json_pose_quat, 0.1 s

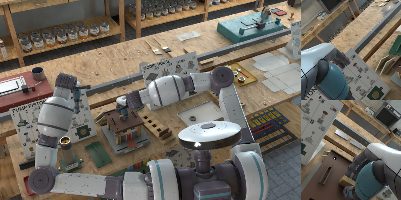R 662 296 174, 8 0 -100, 96 28 7, 20, tips 22 37 153, 34 77 154, 9 77 154. L 661 541 304, 0 0 -100, -100 0 0, 119, tips 22 14 152, 30 -130 154, 6 -130 154. Camera -663 388 1449, 74 -14 -66, -16 -99 3
{"right": {"position": [0.662, 0.296, 0.174], "rotation": [0.033, 0.600, 0.799, 0.022], "gripper": 0.020, "thumb": [0.022, 0.037, 0.153], "index": [0.034, 0.077, 0.154], "middle": [0.009, 0.077, 0.154]}, "left": {"position": [0.661, 0.541, 0.304], "rotation": [0.000, 0.707, -0.707, 0.000], "gripper": 0.119, "thumb": [0.022, 0.014, 0.152], "index": [0.030, -0.130, 0.154], "middle": [0.006, -0.130, 0.154]}}

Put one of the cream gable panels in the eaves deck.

{"right": {"position": [0.663, 0.296, 0.191], "gripper": 0.013, "thumb": [0.022, 0.040, 0.153], "index": [0.034, 0.073, 0.154], "middle": [0.009, 0.073, 0.154]}}
